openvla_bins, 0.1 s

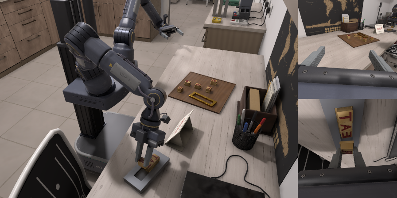R -23 212 757, -20 96 18, 79 26 -56, 27. L 177 -438 1517, 44 59 -67, -90 31 -32, 110. Base. Camera 1450, -1 -80 -60

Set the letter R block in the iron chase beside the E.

127 130 126 128 128 128 0 128 128 128 128 128 128 255 128 128 128
